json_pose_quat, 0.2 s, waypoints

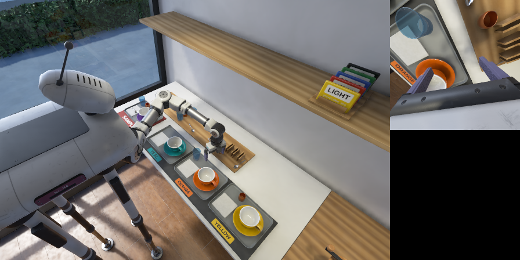R 670 -194 124, 0 0 -100, 98 -22 0, 110. Base. Camera 87 -672 1123, 46 52 -72, 76 -65 1
{"arm": {"position": [0.670, -0.194, 0.124], "rotation": [0.001, -0.781, -0.625, 0.001], "gripper": 0.110}, "base": [0.000, 0.000, 0.000]}

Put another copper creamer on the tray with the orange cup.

{"arm": {"position": [0.756, -0.157, 0.105], "rotation": [0.001, -0.752, -0.659, 0.001]}, "base": [0.000, 0.000, -0.001]}
